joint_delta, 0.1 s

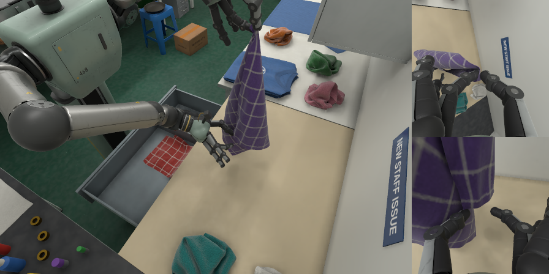R joints 104 17 -128 109 -15 -56 -134, 658 42 956, 86 33 -39, 36 -93 1, 34, tips 0 -27 145, 23 102 129, 0 25 146, -23 99 132. L joints 153 -5 -134 67 -70 33 -40, 674 81 1345, 63 22 -74, 77 -26 58, 0, tips 0 8 146, 23 -81 144, 0 -8 148, -23 -78 145. Torso joints 692. Base. Camera 835 -377 1592, -32 49 -81, 86 50 -4

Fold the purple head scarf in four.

R498497501495499502500501t500500500i500500500m500499500r500504496 Lt500473484i500500500m500540472r500500500 B500500500
